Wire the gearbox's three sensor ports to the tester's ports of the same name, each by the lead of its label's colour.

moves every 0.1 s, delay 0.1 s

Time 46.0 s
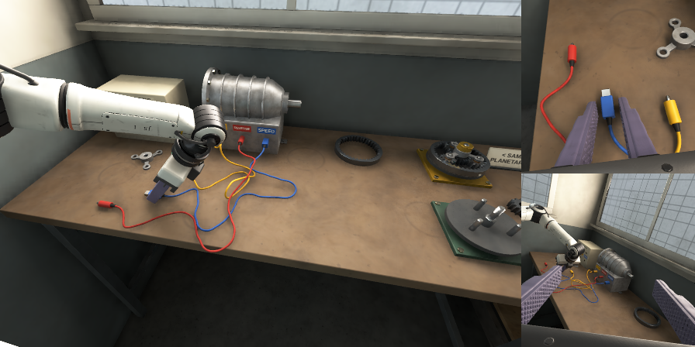C542 R596519267433507574573486567128e616581192 L434606355438578510516500599030e413526318 E518542

hold
hold
hold
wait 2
L500492501500502500500
L499484502500505500500
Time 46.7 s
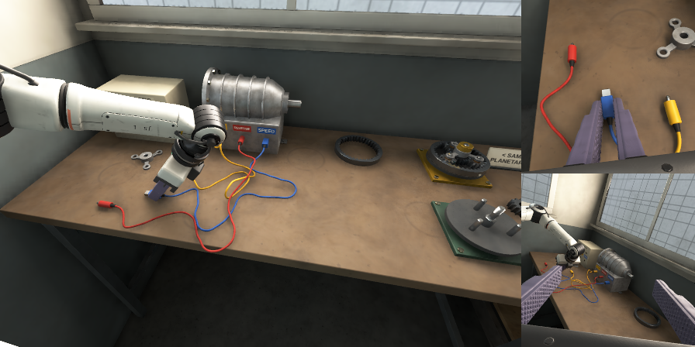C542 R596519267433507574573486567128e616581192 L434603355438578512519500598016e412525317 E518542

L497480504500510500500
L495480507500514500500
L493482510500517500500
L491485513500518500500
L491488515500518500500
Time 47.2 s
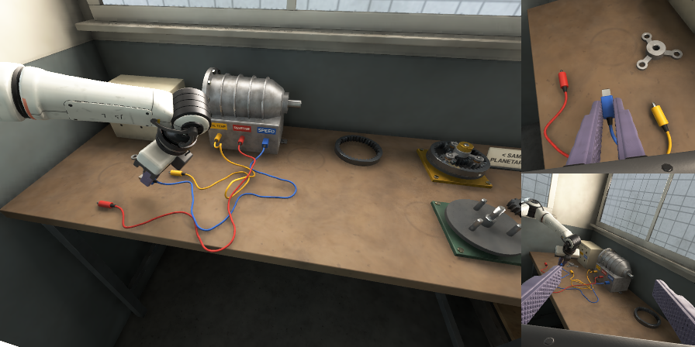C542 R596519267433507574573486567128e616581192 L430593361445578529546500589016e403520312 E518542

L491490515500518500500
L491493516501519501500e477497484
L491495516501519500500e478498483
L492497516500518500500
L492498517500518500500
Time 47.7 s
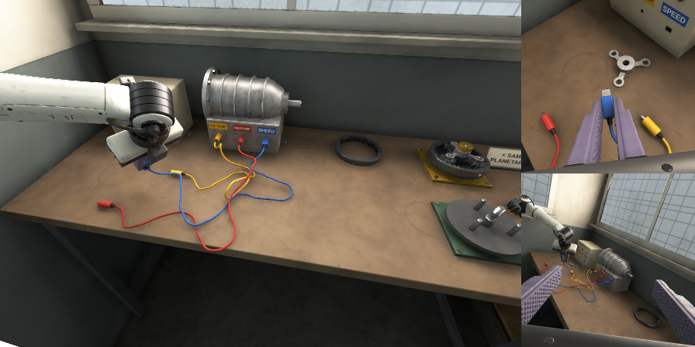C542 R596519267433507574573486567128e616581192 L426590370458577547575500567016e391520303 E518542

L492499517500519500500
L492500517501519500500
L493501517501519500500
L494501518500519500500
L494502518500518500500
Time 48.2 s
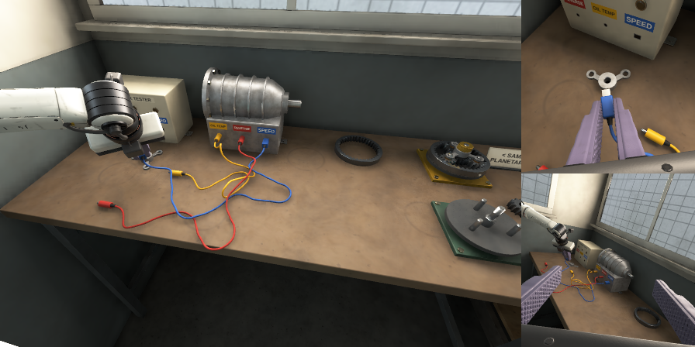C542 R596519267433507574573486567128e616581192 L422591378475577559592500539016e380525293 E518542

L495502518501518500500
L495503519501519500500
L496504520500519500500
L497504521500519500500
L498504521500518500500
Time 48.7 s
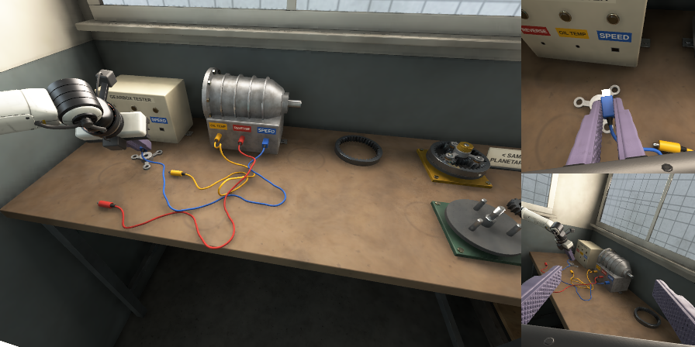C542 R596519267433507574573486567128e616581192 L419593391500577564600500501016e376528288 E518542

L500504521500517500500
L502503520501515501500
L502502518501509501500
L502501514500504500500
L502500508500502500500
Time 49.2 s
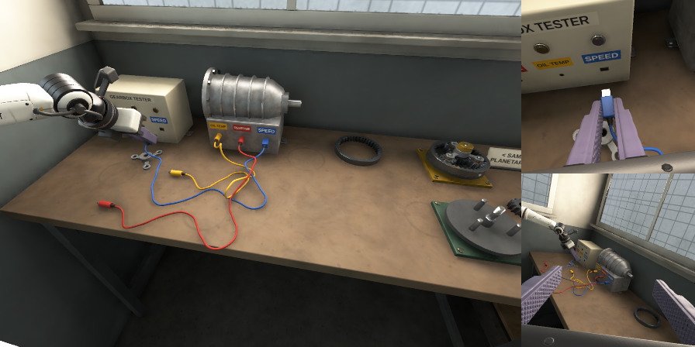C542 R596519267433507574573486567128e616581192 L420594400511577563598500482016e379528292 E518542

hold
hold
hold
L501501506
L502501513
L502502514500499500500
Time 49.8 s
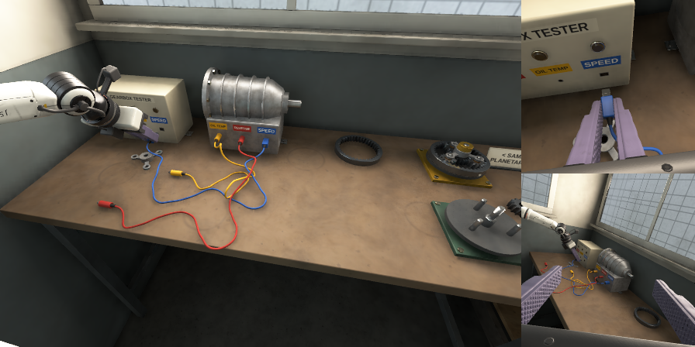C542 R596519267433507574573486567128e616581192 L421594402512577563598500482016e381527294 E518542

L502501511
L502500509
L501500507
L501500507
L501500507
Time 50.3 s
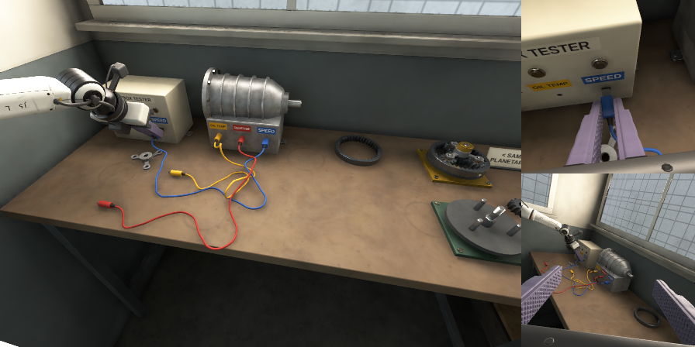C542 R596519267433507574573486567128e616581192 L422595408511577563598500483016e384527298 E518542

L501500510
L502500515
L502500515
L502501516
R500501503 L503501516
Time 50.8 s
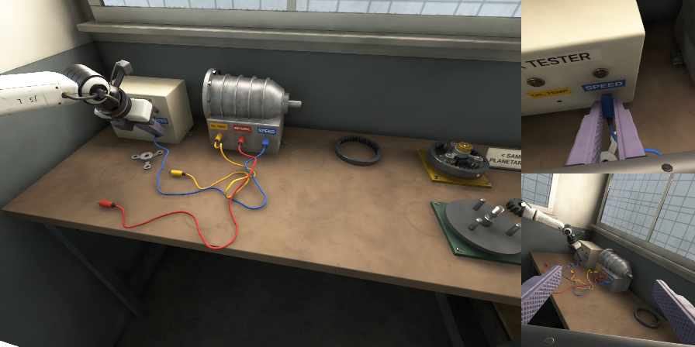C542 R596519268433507574573486567128e616581193 L422595411511578561598500482016e388527303 E518542

L502500511
L501500507
L501500503
R500500502 L500500500
L500500499
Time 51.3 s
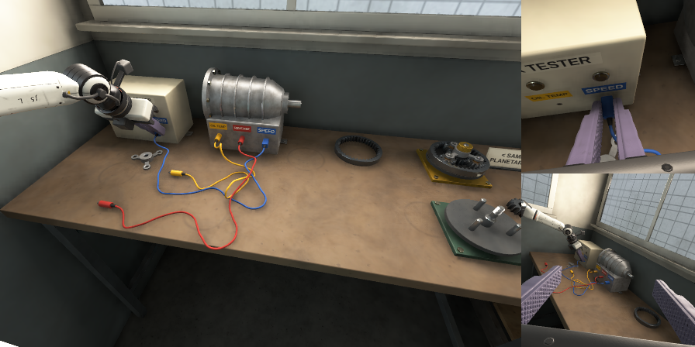C542 R596519267433507574573486567128e616581192 L422595410511578562598500482016e386527300 E518542

L500500499
hold
hold
L500500499500500500514
hold
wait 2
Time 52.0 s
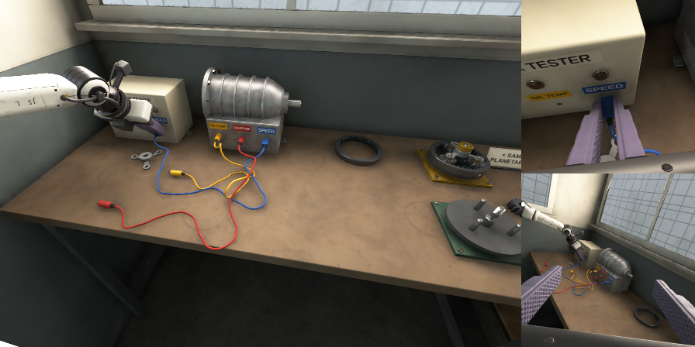C542 R596519267433507574573486567128e616581192 L422595410511577563598500482030e386527300 E518542

hold
hold
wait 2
L500494494
L502489488500498500500
L505486482500493500500
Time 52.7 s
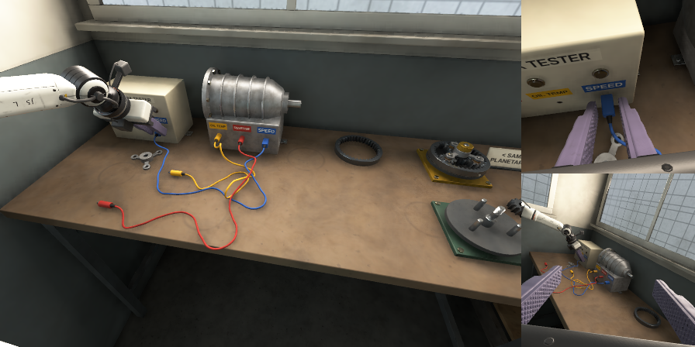C542 R596519267433507574573486567128e616581192 L422592407510577563599500484030e384526298 E518542

L509487479500487500500
L513489479500484500500
L515492479500483500500e506490505
L516494480500482500500
L516496481500482500500
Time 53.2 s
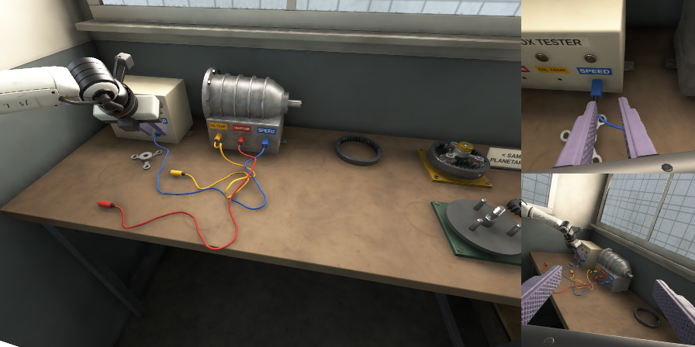C542 R596520267433507574573486567128e616581192 L429587396491577564599500513030e385523298 E518542

L517498482500483500500
L517499483500483500500
L517499483500482500500
L517500484500482500500
L517501484500482500500e529491518
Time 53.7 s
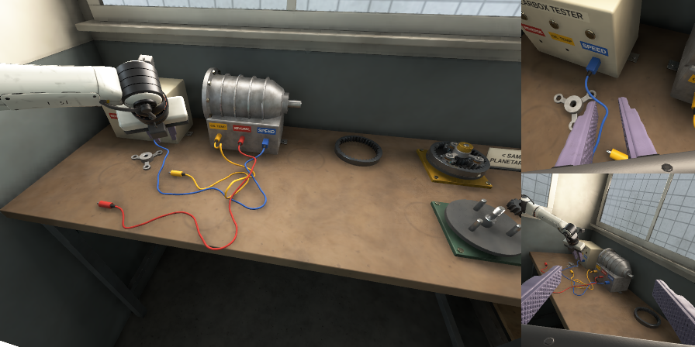C542 R596520267433507574573486567128e616581192 L438586387473576559591500542030e396519307 E518542

L517502484499482500500e530492517
L518503484499483500500e532495517
L518504484500483500500
L519505483500482500500
L520507483500483500500
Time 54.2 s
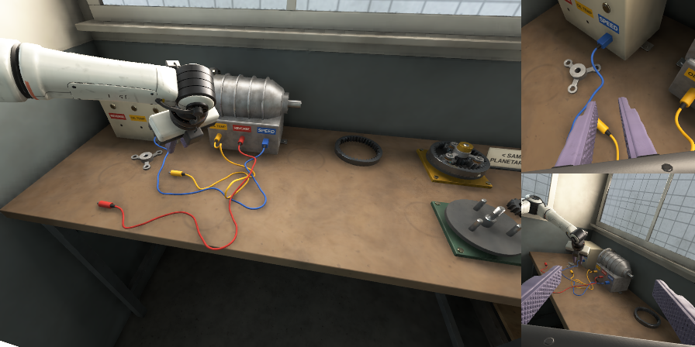C542 R596520267433507574573486567128e616581192 L449587377453576545569500572030e414517316 E518542

L518510485500484500500
L514513487500486500500
L507514492500490500500
L500512498500493500500
hold
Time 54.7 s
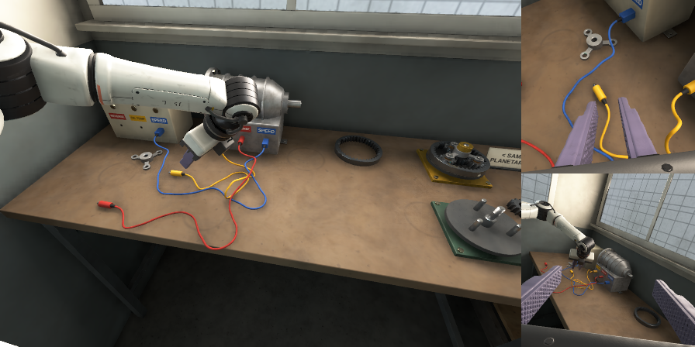C542 R596520267433507574573486567128e616581192 L454594372444576533550500586030e426521321 E518542

hold
L500500500
hold
L499501500500499500500
L495503502500495500500
L490505503500491500500
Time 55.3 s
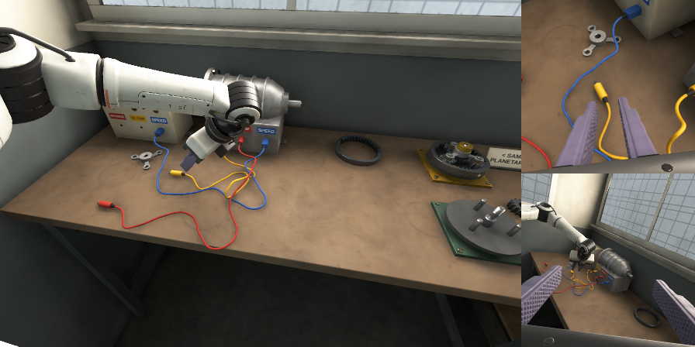C542 R596520267433507574573486567128e616581192 L453595372443576531547500588030e427522321 E518542

L487507504500488499500
L486508505500486500500
L486510504500485500500
L487512503500486500500
L488514503500490500500
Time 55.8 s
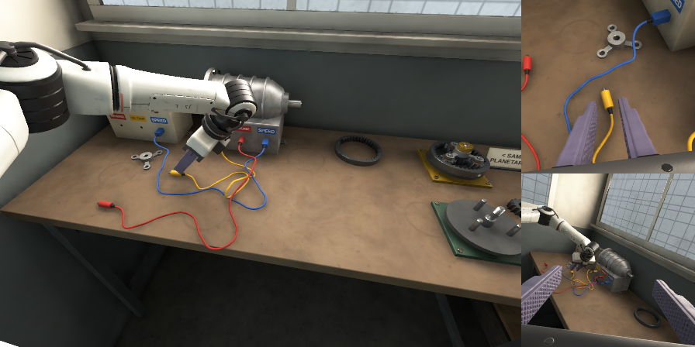C542 R596520267433507574573486567128e616581192 L446600374437576514523500597030e430527322 E518542

L490514503501494500500
L492512502501497500500
L495509501
L498505501
hold
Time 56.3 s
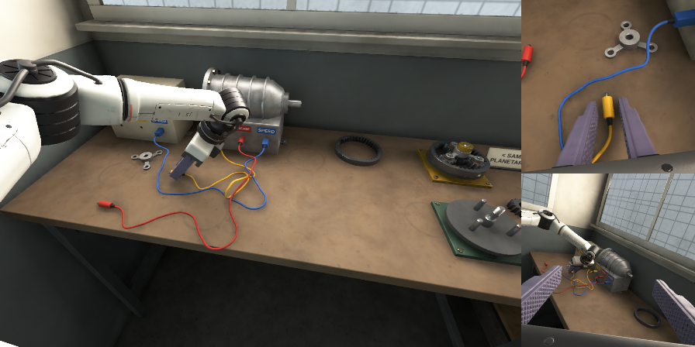C542 R596520267433507574573486567128e616581192 L442606375436576511517500599030e430530322 E518542

L500500500
L500500500500500500470
hold
hold
hold
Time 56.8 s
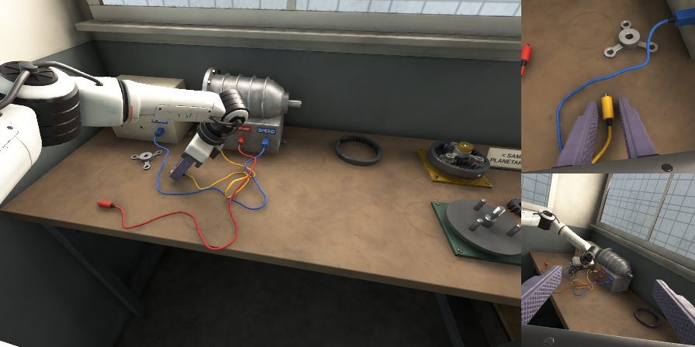C542 R596520267433507574573486567128e616581192 L442606375436576511517500599016e430530322 E518542

hold
hold
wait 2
L499492500500502500500
L497484500500505500500
L492480502500510500500
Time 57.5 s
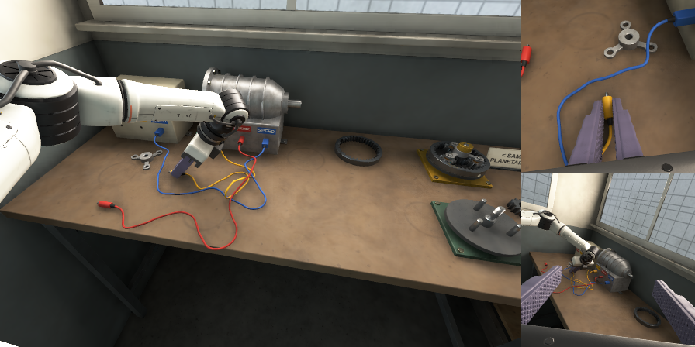C542 R596520267433507574573486567128e616581192 L442603375437576513519499598013e428528322 E518542

L487480503500514500500
L483482503499516500500e469482489
L482485504499518500500
L481489505500518500500
L480492506500518500500
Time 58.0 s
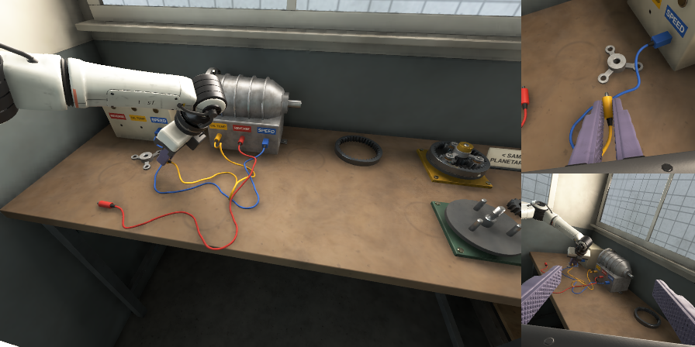C542 R596520267433507574573486567128e616581192 L433593377444576533550500587013e410520316 E518542

L480493507500518500500
L481495507500518500500
L481497507500518500500
L481497507500519500500
L481498507500519500500
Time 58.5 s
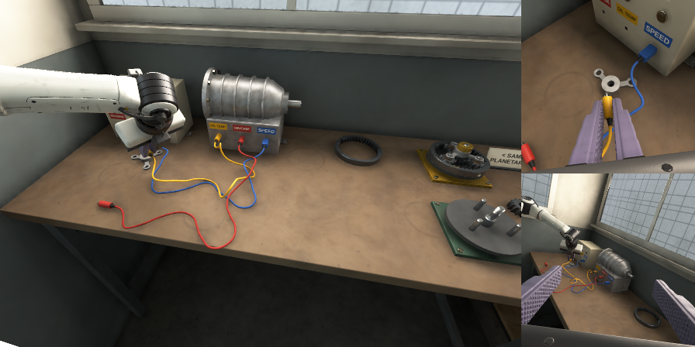C542 R596519267433507574573486567128e616581192 L422591381459576550577500563013e391521304 E518542

L482499508501518500500
L482500509501518500500
L482500510500519500500
L482501511500519500500
L483501512500518500500
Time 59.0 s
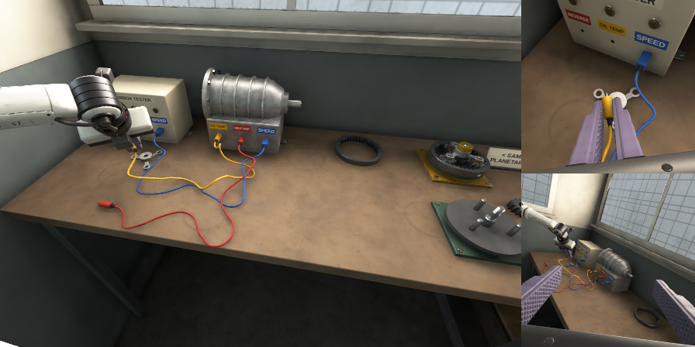C542 R596519267433507574573486567128e616581192 L412591386479576561595500532013e377527289 E518542

L484503513500518500500
L484504515500519500500
L486505518500519500500
L489505520501518500500
L493504521501517501500
